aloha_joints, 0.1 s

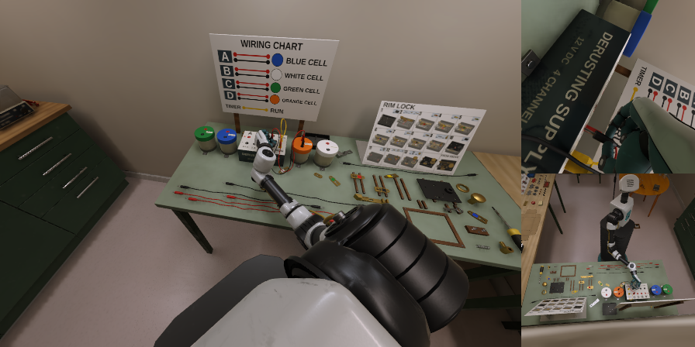R joints 11 19 81 -49 -39 -10, 541 -499 125, 20 -94 -26, 98 21 0, 0, tips 16 35 106, 18 55 109, 6 45 62, -10 43 56, -22 42 51. Torso joints 409. Base. Head -38 50. Camera 55 -51 657, 50 -39 -77, -61 -79 0
[0.197, 0.335, 1.415, -0.856, -0.687, -0.168, 0.00, 0.016, 0.035, 0.106, 0.018, 0.055, 0.109, 0.006, 0.045, 0.062, -0.010, 0.043, 0.056, -0.022, 0.042, 0.051, 0.409, 0.000, 0.000, 0.000, -0.662, 0.871]

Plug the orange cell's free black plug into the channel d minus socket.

[0.187, 0.331, 1.385, -0.896, -0.667, -0.119, 0.00, 0.022, 0.056, 0.092, 0.023, 0.035, 0.094, 0.006, 0.045, 0.062, -0.010, 0.043, 0.055, -0.022, 0.042, 0.051, 0.409, 0.000, 0.000, 0.000, -0.662, 0.871]
